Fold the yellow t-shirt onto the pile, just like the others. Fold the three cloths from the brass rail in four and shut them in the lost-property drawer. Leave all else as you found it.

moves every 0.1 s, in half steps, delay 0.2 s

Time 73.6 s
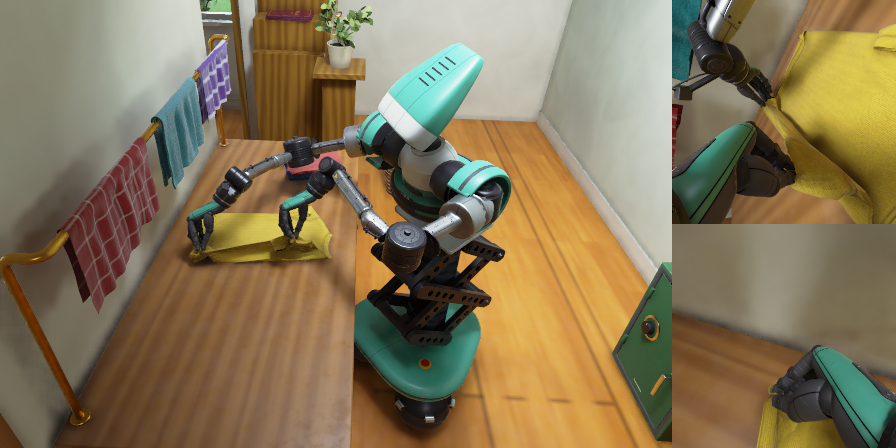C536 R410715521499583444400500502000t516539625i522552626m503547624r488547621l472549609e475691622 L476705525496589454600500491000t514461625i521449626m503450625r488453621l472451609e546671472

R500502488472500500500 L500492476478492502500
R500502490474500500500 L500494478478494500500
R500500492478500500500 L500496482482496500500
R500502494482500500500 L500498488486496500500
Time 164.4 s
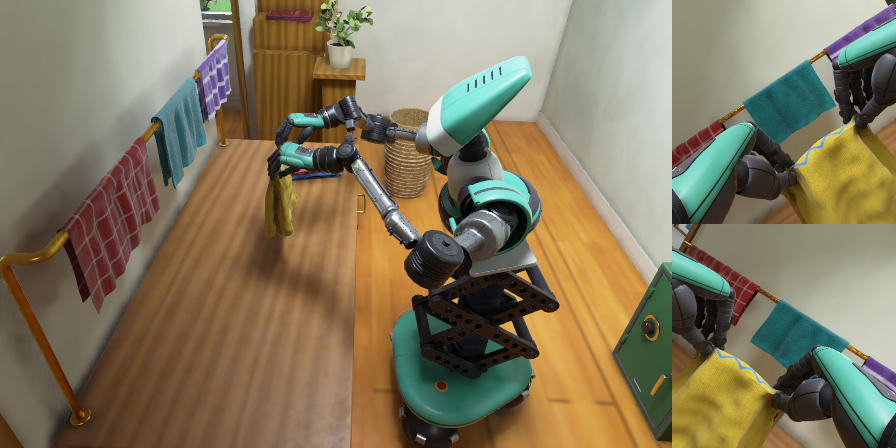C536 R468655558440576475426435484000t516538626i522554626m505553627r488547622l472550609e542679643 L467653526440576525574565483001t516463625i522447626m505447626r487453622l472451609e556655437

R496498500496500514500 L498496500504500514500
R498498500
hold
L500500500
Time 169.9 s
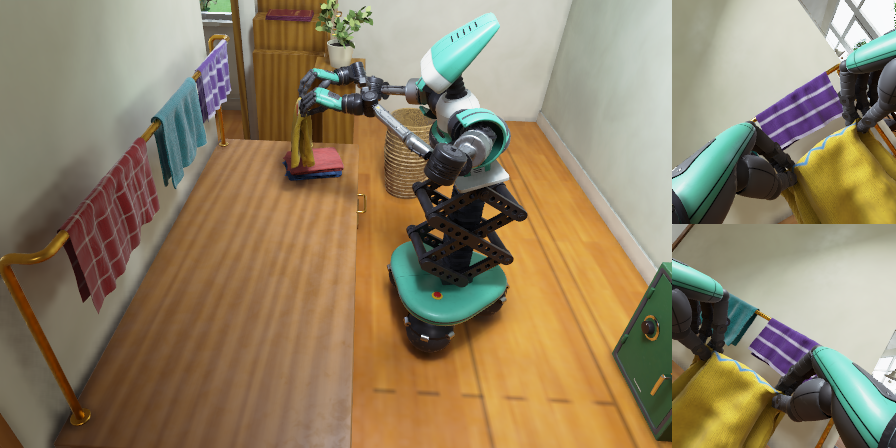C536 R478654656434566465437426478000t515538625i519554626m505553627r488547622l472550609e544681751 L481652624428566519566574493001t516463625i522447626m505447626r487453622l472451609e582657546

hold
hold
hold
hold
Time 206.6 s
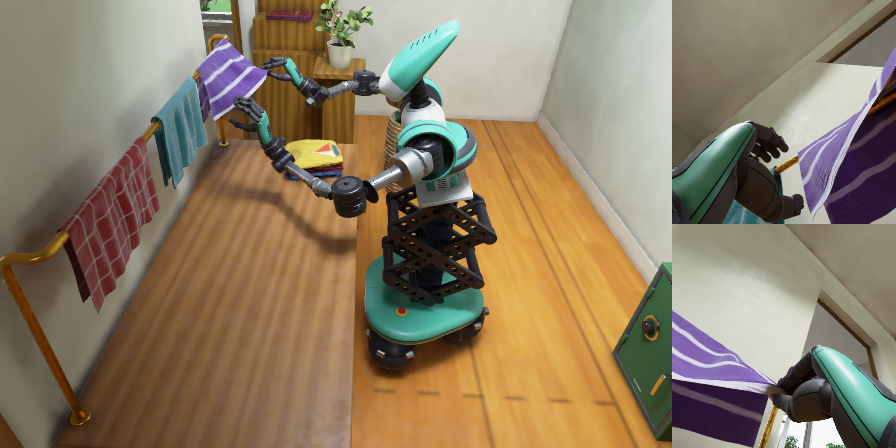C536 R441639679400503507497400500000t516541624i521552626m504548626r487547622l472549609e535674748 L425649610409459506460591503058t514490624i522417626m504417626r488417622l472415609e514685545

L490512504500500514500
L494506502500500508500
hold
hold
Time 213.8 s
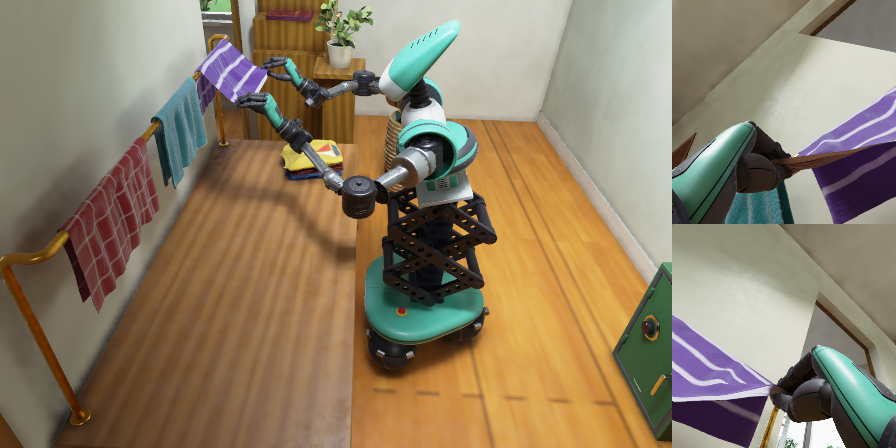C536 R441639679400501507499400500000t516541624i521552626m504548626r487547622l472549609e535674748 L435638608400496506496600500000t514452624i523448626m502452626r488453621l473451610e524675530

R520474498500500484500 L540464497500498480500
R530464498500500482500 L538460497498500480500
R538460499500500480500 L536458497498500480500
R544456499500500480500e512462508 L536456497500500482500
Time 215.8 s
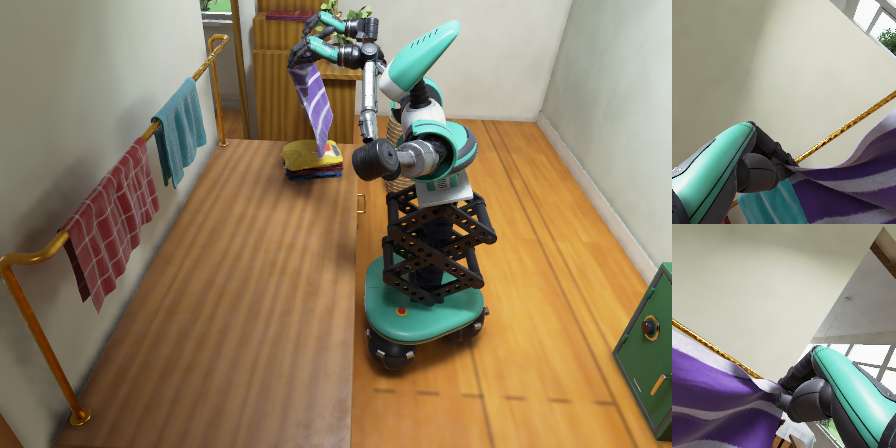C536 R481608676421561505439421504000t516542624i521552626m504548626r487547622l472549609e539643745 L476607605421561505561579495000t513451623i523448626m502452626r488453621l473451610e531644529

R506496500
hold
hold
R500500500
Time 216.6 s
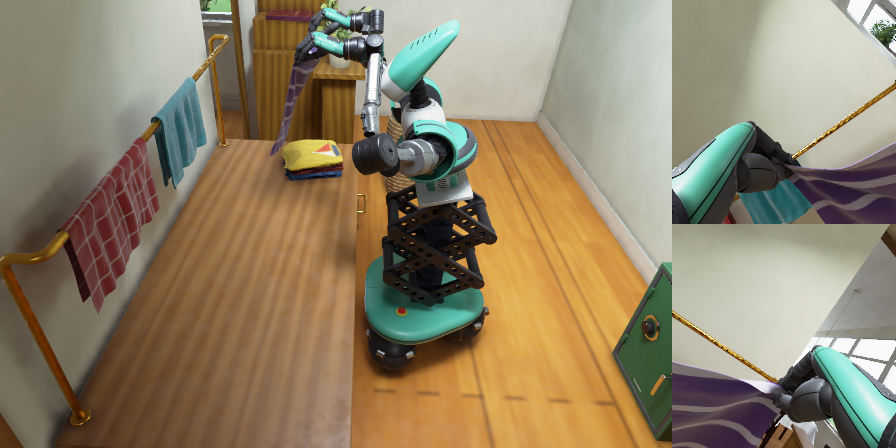C536 R484607676424564505436424504000t516542624i521552626m504548626r487547622l472549609e539641744 L479606605424564505564577495000t513451623i523448626m502452626r488453621l473451610e531643530

B489518500
B485525499
B481531499
B479537499
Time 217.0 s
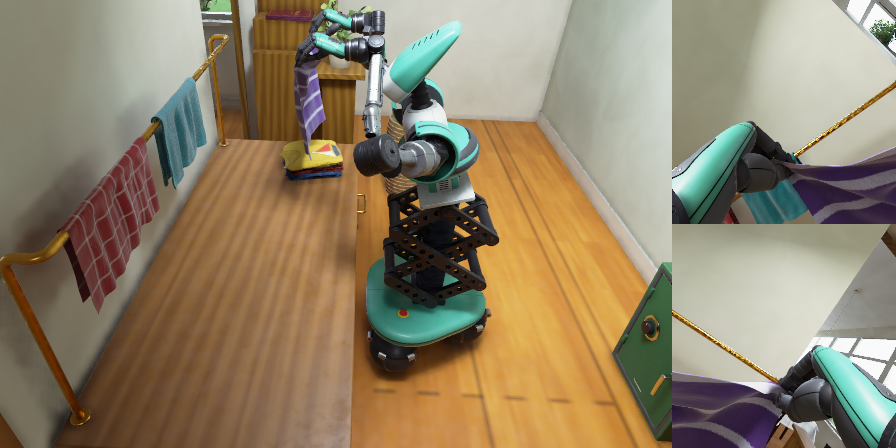C536 R486608671424565505436424504000t516542624i521552626m504548626r487547622l472549609e542641737 L481606600424565505564576495000t513451623i523448626m502452626r488453621l473451610e534643524

B476541500
B474545499
B472547499
B471549499
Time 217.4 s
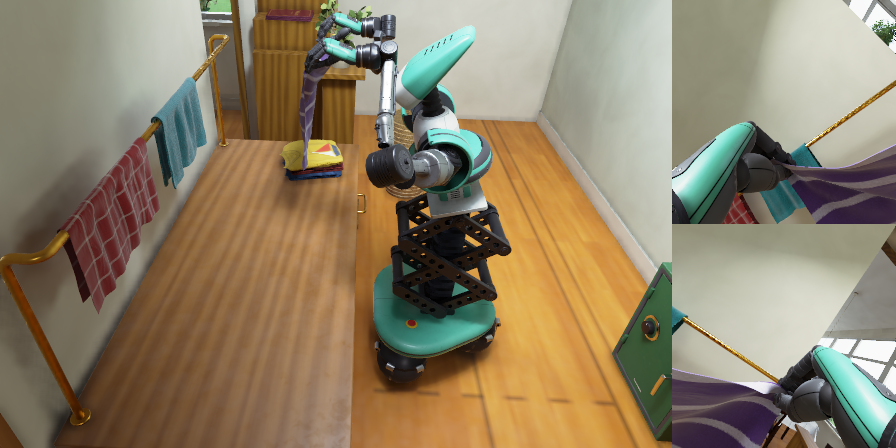C536 R494608655424564505436424504000t516542624i521552626m504548626r487547622l472549609e551641721 L489606584424564505564576495000t513451623i523448626m502452626r488453621l473451610e543643507

B471550499
B471550499
B472548499
B473545499
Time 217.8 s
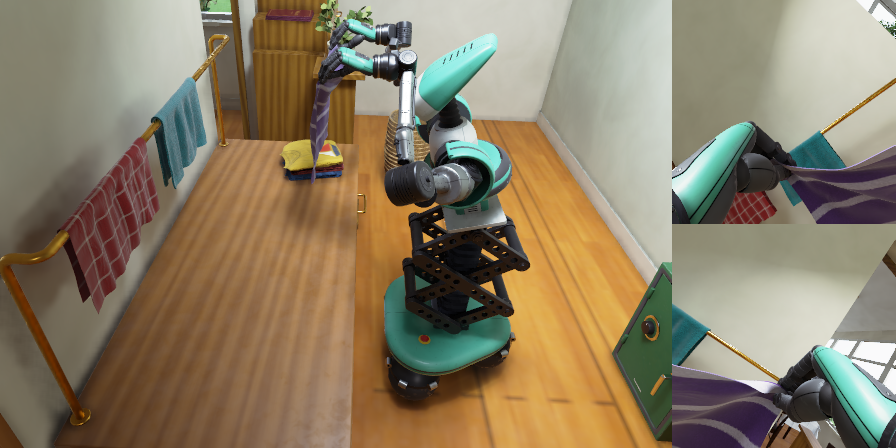C536 R505607634424564506436423505000t516542624i521552626m504548626r487547622l472549609e562641700 L500606564424564506564577495000t513451623i523448626m502452626r488453621l473451610e553643486

B476541499
B479537499
B482531499
B485525499
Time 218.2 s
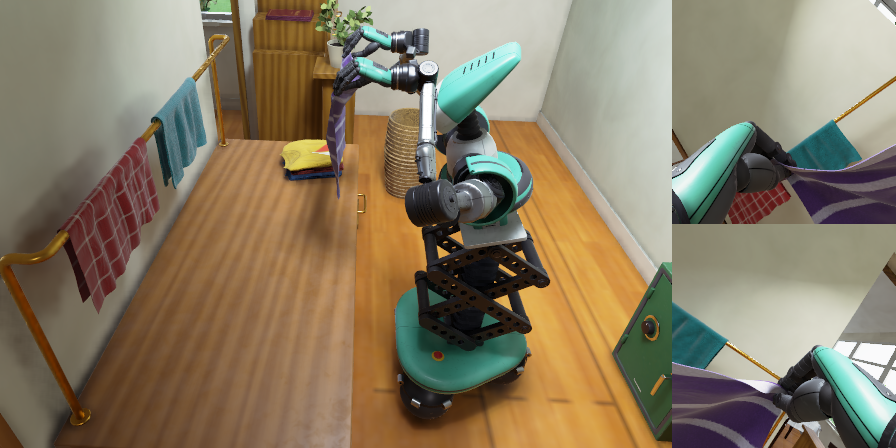C536 R515607616424564506436423505000t516542624i521552626m504548626r487547622l472549609e571641682 L510606545424564506564577495000t513451623i523448626m502452626r488453621l473451610e562643469

B489518500
B493512500
hold
hold
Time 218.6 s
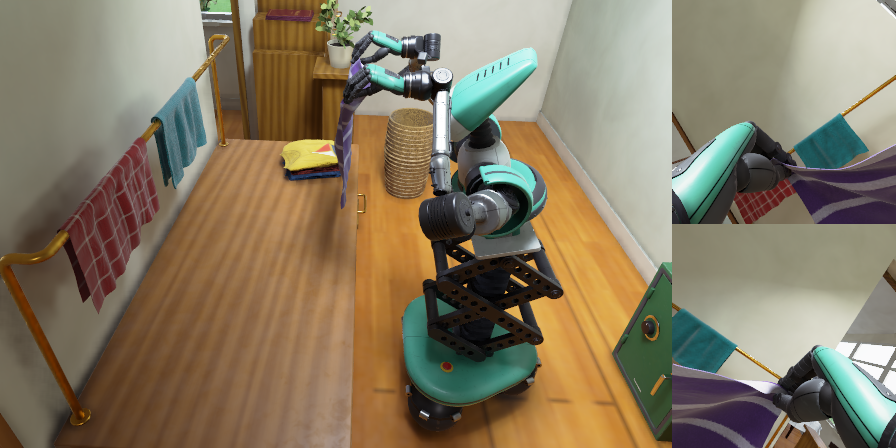C536 R520607606424564506436423505000t516542624i521552626m504548626r487547622l472549609e576641674 L515606535424564506564577494000t513451623i523448626m502452626r488453621l473451610e566643460

hold
hold
hold
hold
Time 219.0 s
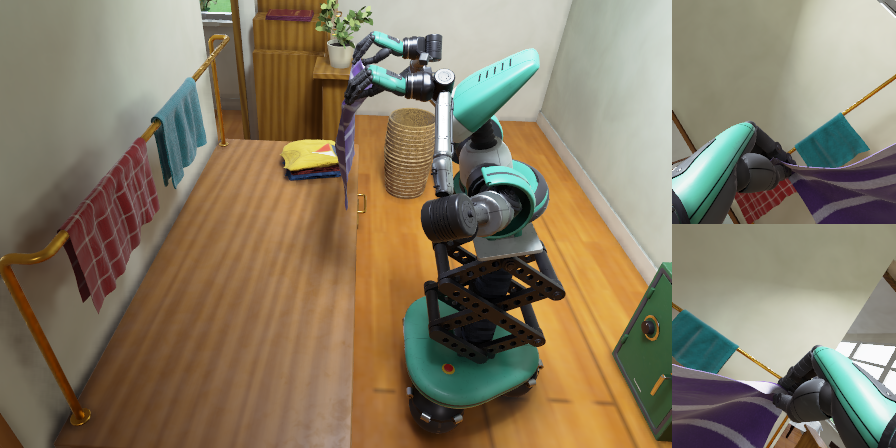C536 R520608606424564506436424505000t516542624i521552626m504548626r487547622l472549609e576641674 L514606535424564506564576494000t513451623i523448626m502452626r488453621l473451610e566643460

hold
hold
hold
hold
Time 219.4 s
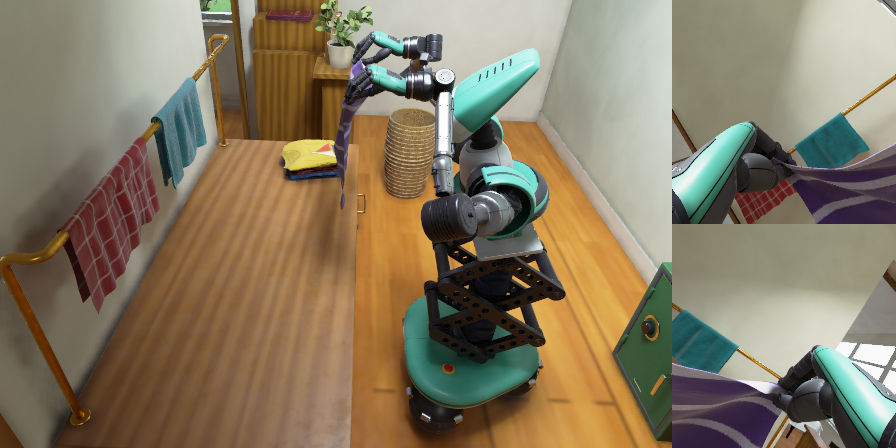C536 R520607606424564506436423505000t516542624i521552626m504548626r487547622l472549609e576641674 L515606535424564506564577494000t513451623i523448626m502452626r488453621l473451610e566643460

hold
hold
hold
hold
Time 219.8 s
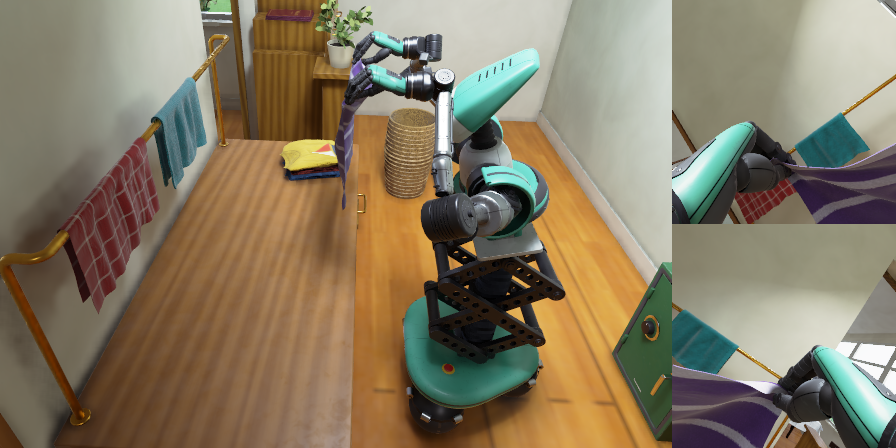C536 R520607606424564506436423505000t516542624i521552626m504548626r487547622l472549609e576641674 L514606535424564506564577494000t513451623i523448626m502452626r488453621l473451610e566643460

hold
hold
hold
hold
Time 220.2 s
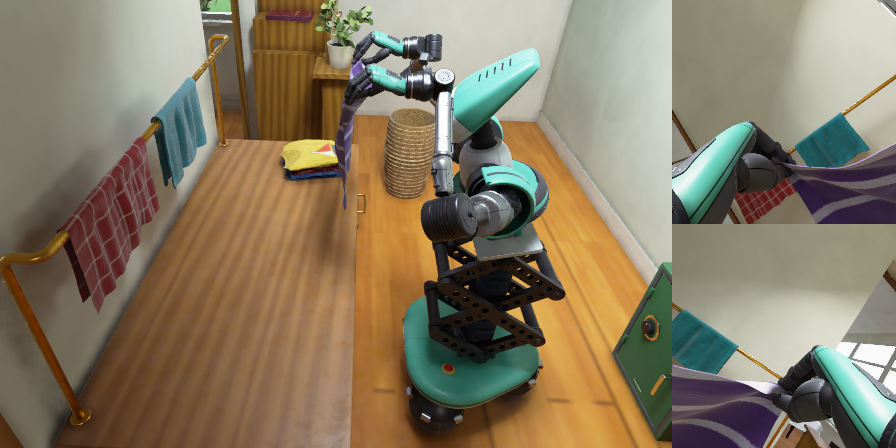C536 R520607606424564506436424505000t516542624i521552626m504548626r487547622l472549609e576641674 L514606535424564506564577494000t513451623i523448626m502452626r488453621l473451610e566643460

hold
hold
hold
hold
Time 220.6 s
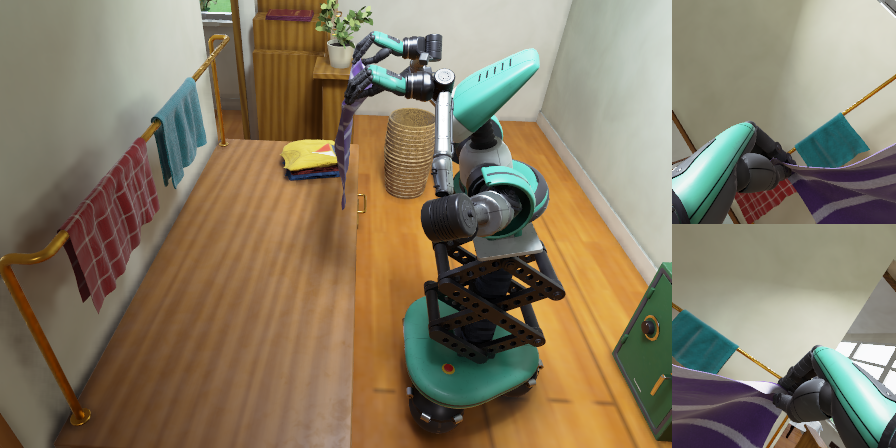C536 R520607606424564506436424505000t516542624i521552626m504548626r487547622l472549609e576641674 L514606535424564506564577494000t513451623i523448626m502452626r488453621l473451610e566643460

hold
hold
hold
R500508502500500496500 L500508498500500496500
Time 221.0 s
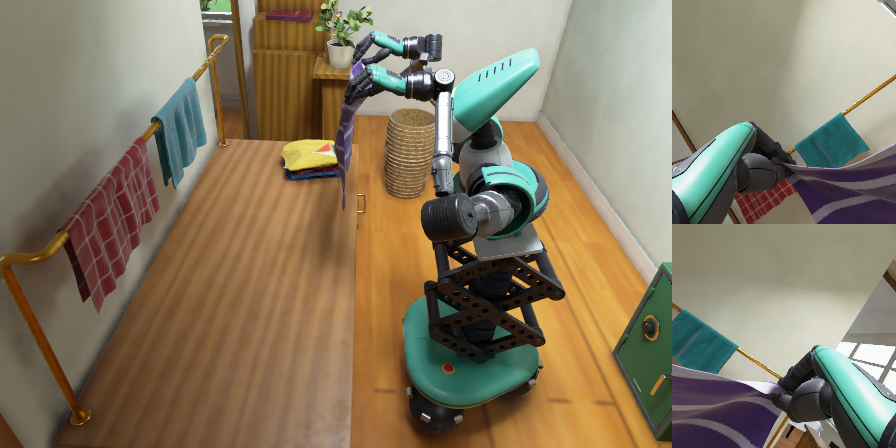C536 R520607606424564506436424505000t516542624i521552626m504548626r487547622l472549609e576641674 L514606535424564506564577494000t513451623i523448626m502452626r488453621l473451610e566643460

R500520502500500492500 L500520498500500492500
R498532504500500488500 L500532496500498488500
R498540506500500484500 L502540496500498484500
R498546508498500480500 L502548494498498480500
R498550506498500480500 L500550494498500478500
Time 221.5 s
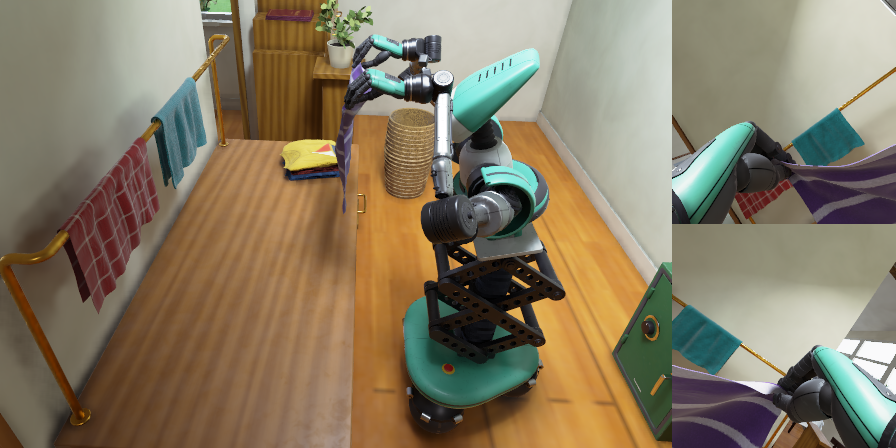C536 R520612606428569506431428505000t516542624i521552626m504548626r487547622l472549609e576643675 L515611534428569506569572495000t513451623i523448626m502452626r488453621l473451610e566644459

R498552504500500478500 L500552494500498478500
R498552502500498478500 L500552496500498478500
R498552502498498480500e502514506 L500554498500500480500
R498554502498500480500e504512508 L498554500498500480500e502510494
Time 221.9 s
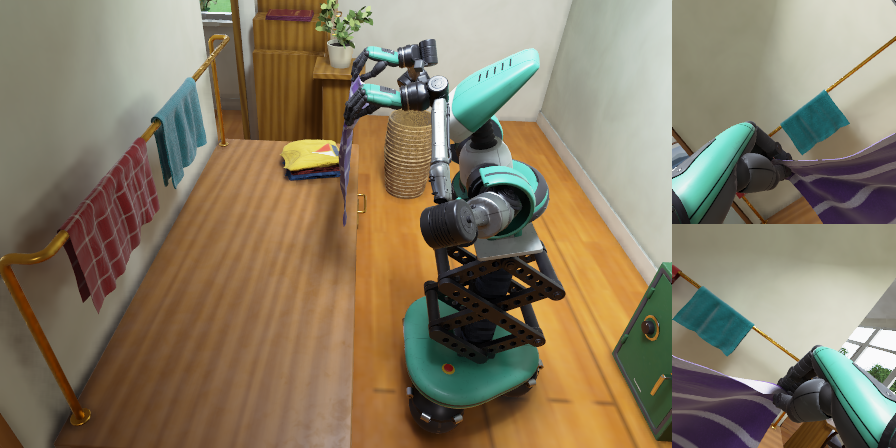C536 R520623607439579505421438506000t516542624i521552626m504548626r487547622l472549609e575647676 L515622533439579505579562495000t513451623i523448626m502452626r488453621l473451610e566647458

R496556500500500480500 L498556502498500480500e502510494
R498558500500500482500 L498556500500500482500e504512492
R498560500500500482500 L498560500500500482500
R498554500500500482500 L500554500498500482500
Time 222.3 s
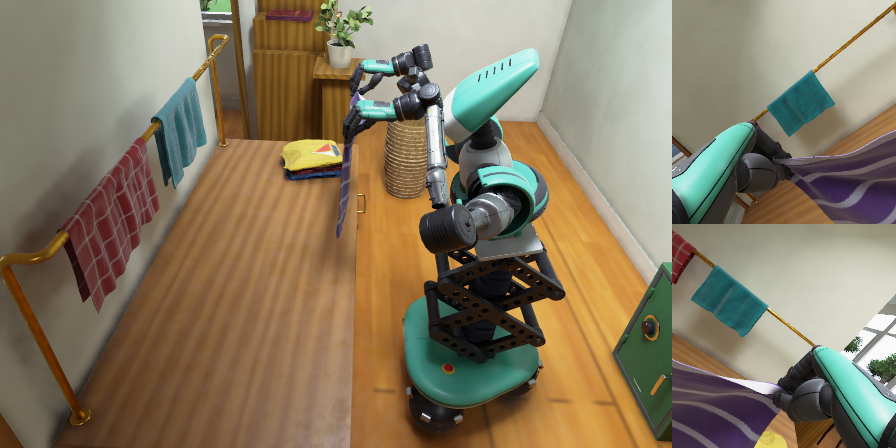C536 R520635607450586503414450506000t516542624i521552626m504548626r487547622l472549609e576650677 L515633533450587504586550494000t513451623i524448626m502452626r488453621l473451610e566649457

R496548500500500482500 L498548500498500482500
R492542500500500486500 L492542500500500486500
R476534502500500490500 L476534500500498490500
R460528503500500494500 L460530503500498494500
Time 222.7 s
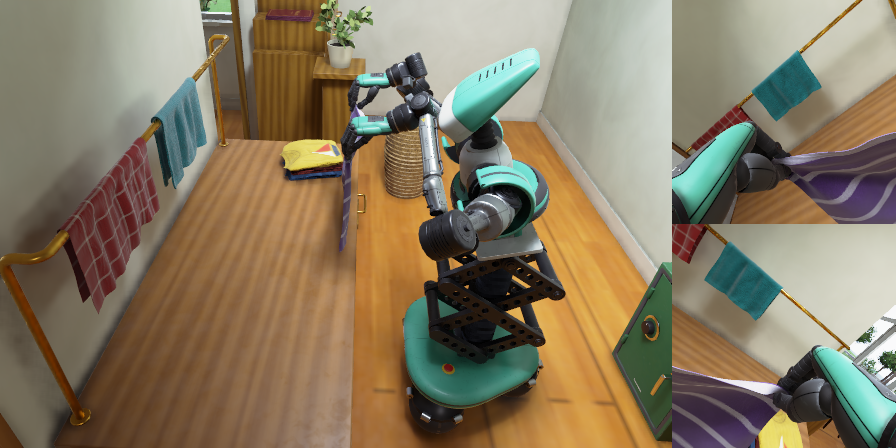C536 R520646608461592503408461506000t516542624i521552626m504548627r487547622l472549609e575653678 L515644533461592503592539493000t513450623i524448626m502452626r488453621l473451610e566653456

R448526503498500494500 L448526503500500494500t505475487
R444526503 L444528503
R446528503500500498500 L448528503
R452528503 L454530503e494508504
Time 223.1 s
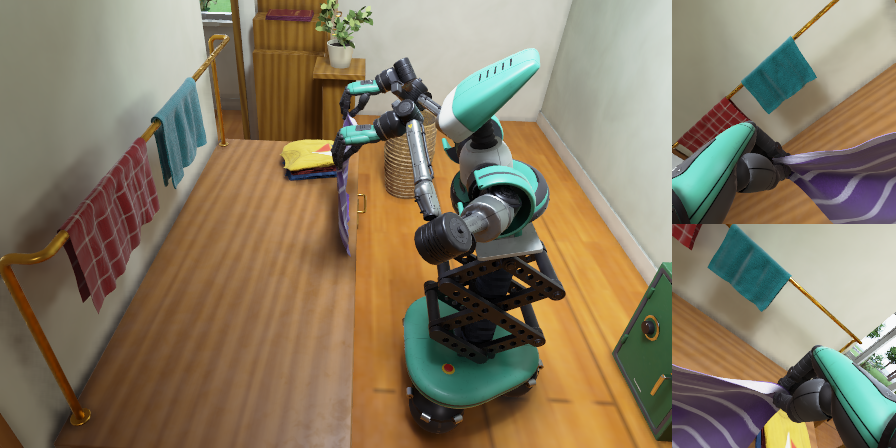C536 R512652608466594502406465507000t516542624i521552626m504548627r487547622l472549609e573657677 L506651534466594503594534494000t513450623i524448626m502452626r488453621l473451610e563655458

R456530503 L456528503
R456530503 L456528503
R456532503e496510498 L456532503500500500500
R454532503 L456532503
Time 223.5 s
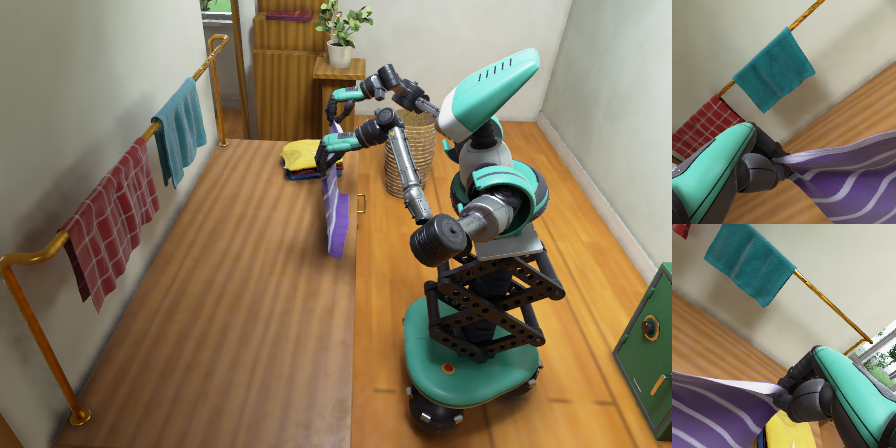C536 R502658609466594503406466506000t516542624i521552626m504548627r487547622l472549609e571660676 L496657534466594503594534494000t513450623i524447626m502452626r488453621l473451610e561658459

R456530505 L456534503
R456532503 L458532503
R458532503 L458534503
R458532503 L458534503
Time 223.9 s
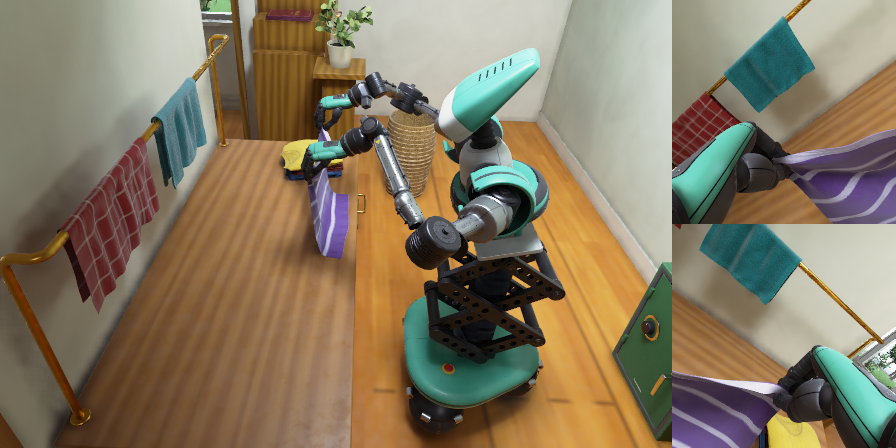C536 R492665609466594502406466506000t516542624i521552626m504548627r487547622l472549609e570662675 L487664535466594503594534494000t513450623i524447626m502452626r488453621l473451610e559661460

R458532503 L456534503
R458536503 L458534503
R458536503 L458534503
R458536503 L460534503
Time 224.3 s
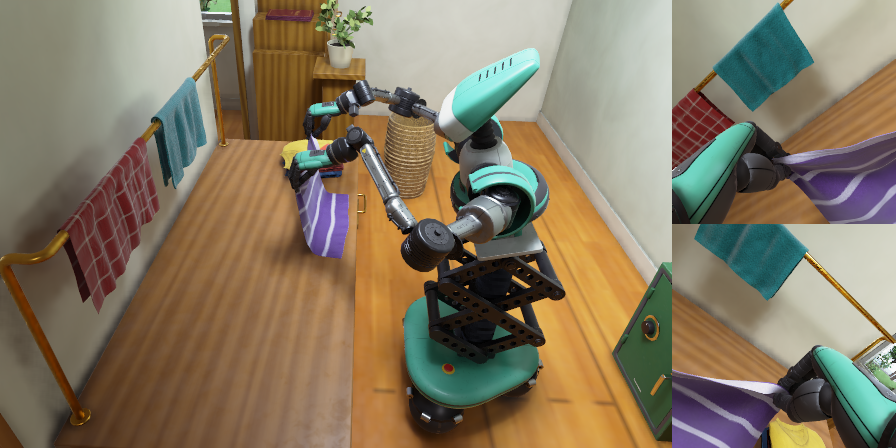C536 R484672610466594502406466506000t516542624i521552626m504548627r487547622l472549609e568666674 L478671536466594503594534494000t513450623i524447626m502452626r488453621l473451610e556664463

R458534503 L460536503e490508510
R460536503e490508490 L460538501
R460536503 L460538503
R460536503 L460536503
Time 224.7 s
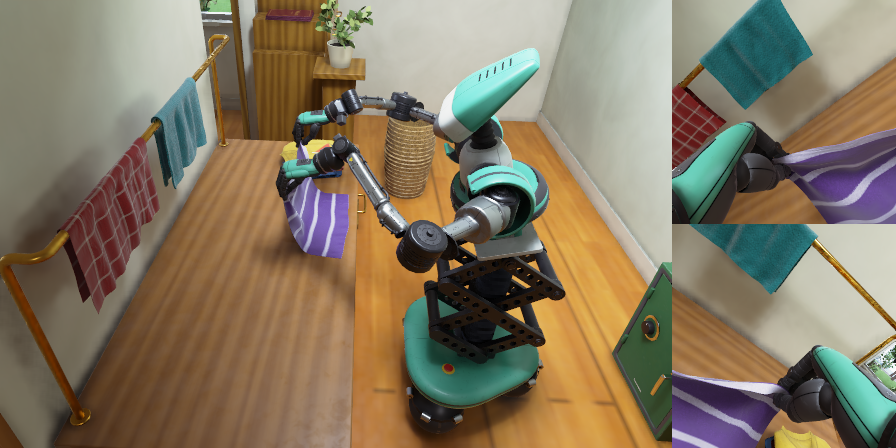C536 R475679611466594502406466506000t516542624i521552626m504548627r487547622l472549609e565669672 L470678536466594503594534494000t513450623i524447626m502452626r488453621l473451610e554666465

R464536503 L464536503
R466534502 L468534502
R474528500 L474528500
R480520502 L480520500
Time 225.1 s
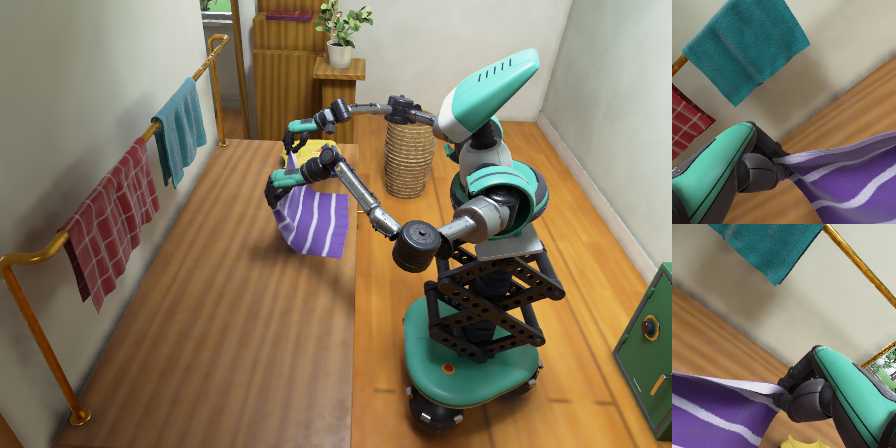C536 R467687611466594502406466506000t516542624i521552626m504548627r487547622l472549609e563671669 L462686537466594503594534494000t513450623i524447626m502452626r488453621l473451610e552669468

hold
R498502500 L498502500
hold
hold
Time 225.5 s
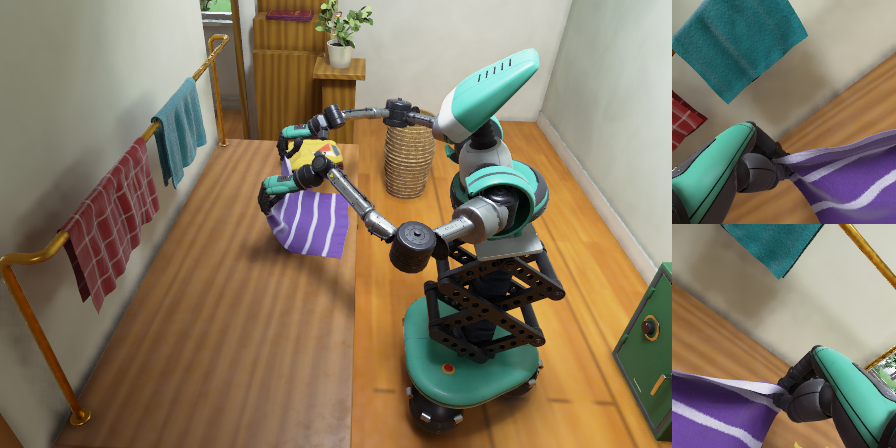C536 R463691612466594502406466506000t516542624i521552626m504548627r487547622l472549609e562673668 L458689537466594503594534494000t513450623i524447626m502452626r488453621l473451610e551670469

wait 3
R510502502500500502500 L508502502500500502500
R520504504500500504500 L516504504500500506500
R530508506502502508500 L526508504500502508500
R538508507502502510500 L530510506500502510500
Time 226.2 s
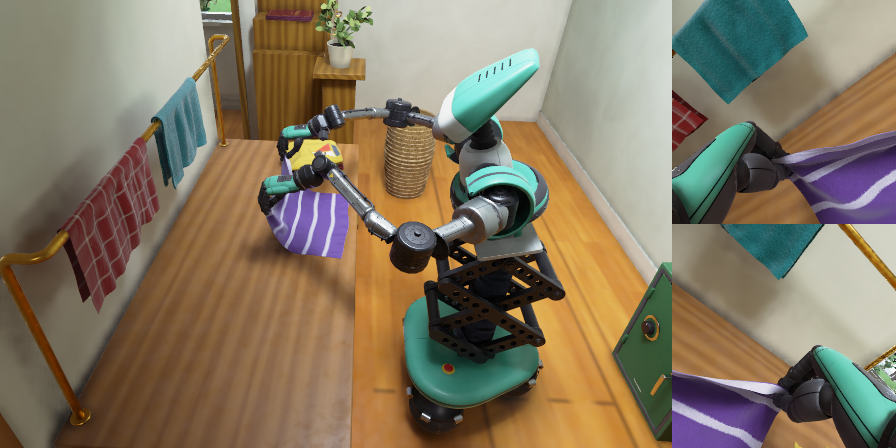C536 R464691612465594502407465506000t516542624i521552626m504548627r487547622l472549609e564673669 L459690537465594503593535494000t513450623i524448626m502452626r488453621l473451610e552671468

R544514507500502512500 L536514505500502512500
R544518507500502512500 L538516505500502512500e522508476
R544520505500502512500 L538518501502502512500e524508474
R544520503502500512500 L538520501502500512500
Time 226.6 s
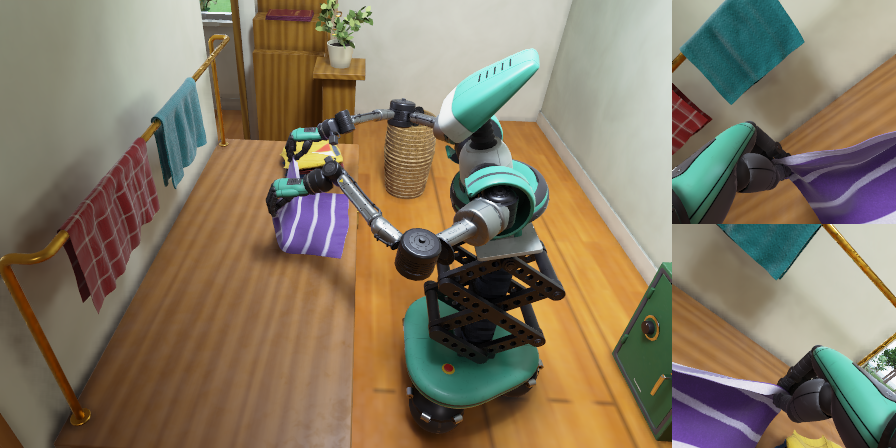C536 R472693613458591503410458507000t516542624i521552626m504548627r487547622l472549609e570676675 L465692538458591503590542493000t513450623i524448626m502452626r488453621l473451610e555673464

R542526501502500510500e528508524 L540526501500500510500
R538526499500500510500 L538524499500500510500
R538528499500500508500 L538530497500500508500
R538532497500500508500 L538532497502500508500
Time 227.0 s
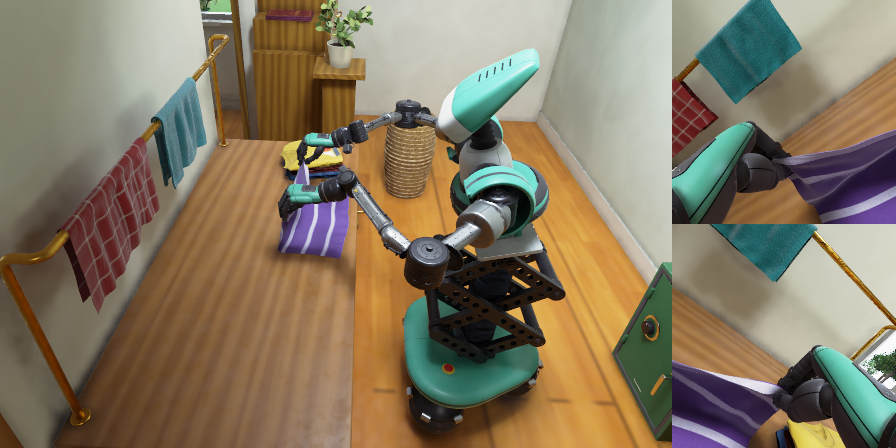C536 R480698614451587505414450507000t516542624i521552626m504548626r487547622l472549609e576678680 L472696539451587504586550493000t513450623i524448626m502452626r488453621l473451610e560676459

R538532497500500508500 L538532495500500508500
R536536497500500508500 L538534495500500508500
R536536495502500508500 L538534495500500508500
R536536497502500510500 L538534495502500508500
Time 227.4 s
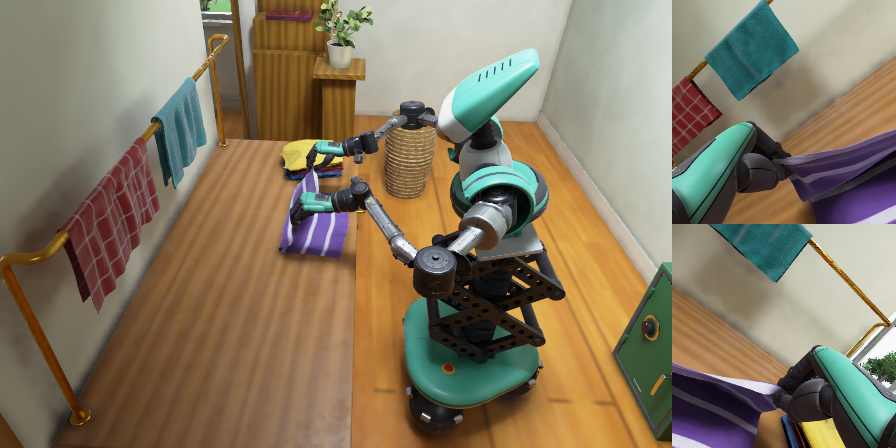C536 R488704613445584505417445507000t516542624i521552626m505548626r487547622l472549609e580681683 L480703538445584505583555493000t513451623i524448626m502452626r488453621l473451610e564680455

R538534497500500510500 L538534495502500508500
R538534497500500508500 L538534495500500510500
R538532497502500508500 L538534495500500510500e520510488
R536530497502500510500 L538532495500500510500
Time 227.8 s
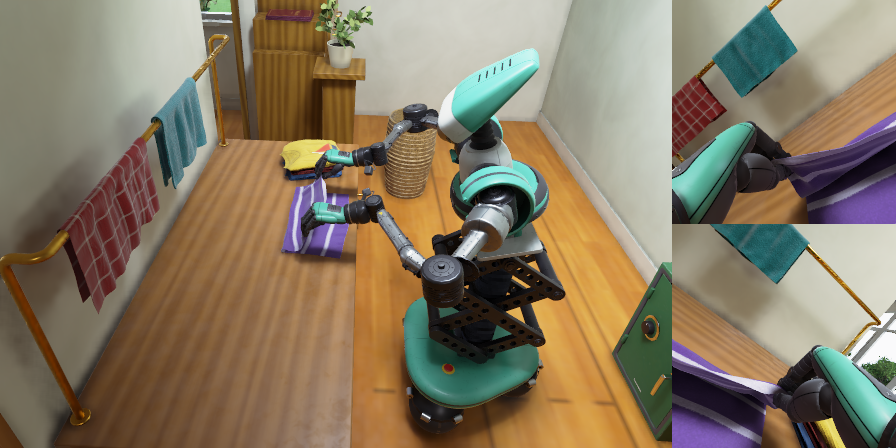C536 R495711613440580505421440507000t516542624i521552626m505548626r487547622l472549609e585685684 L487710537440580505580560493000t513451623i524448626m502452626r488453621l473451610e569683452

R538532497500500510500e518510506 L538530495500500510500
R538530497500500510500 L540530497500500510500
R538528497500500510500 L538528497502500510500
R534528498500500510500 L534528498502500508500
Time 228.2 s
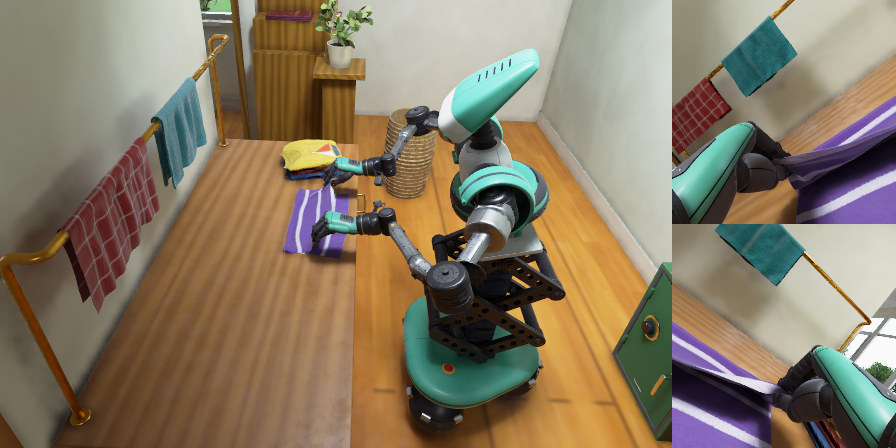C536 R502717612434575506425434507000t516542624i521552626m505548626r487547622l472549609e589688685 L495716536434575505575566493000t513451623i524448626m502452626r488453621l473451610e573685450

R526522498 L526522498500500506500
R520516500502500504500 L520514498500500506500
R512508500 L512508500
R504504500500500502500
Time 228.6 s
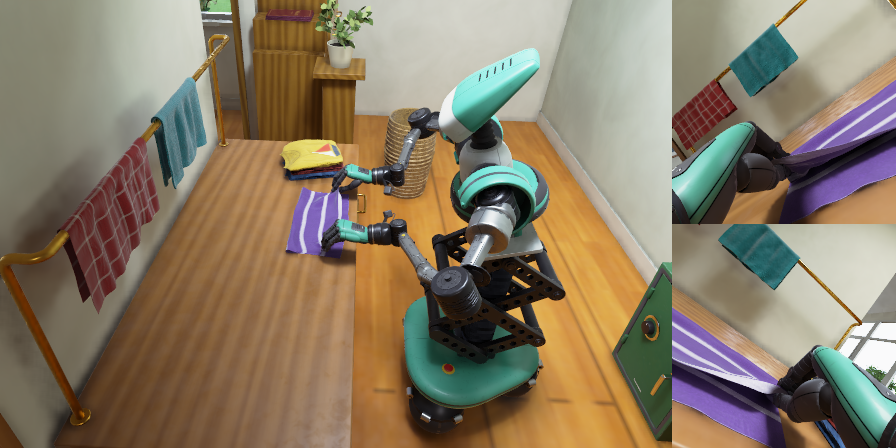C536 R508722611430571506429430506000t516542624i521552626m505548626r487547622l472549609e591690686 L501721535430571506571570494000t513451623i524448626m502452626r488453621l473451610e576688449

L500500500
hold
hold
hold
